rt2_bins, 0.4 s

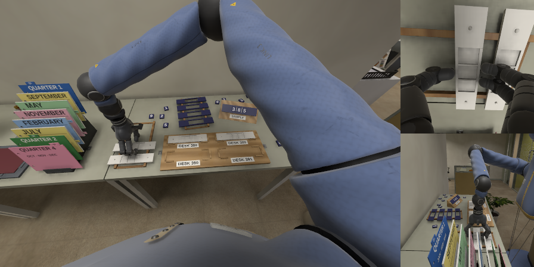R 537 352 20, -1 1 -100, -100 -7 1, 47, tips 0 -35 159, 15 34 160, -15 34 160. Base. Head 1 50. Camera 134 1 606, 64 1 -76, 1 -100 0

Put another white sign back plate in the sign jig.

0 127 128 127 128 128 128 189 128 131 128 128 124 128 128 124 128 128 128 128 128 128
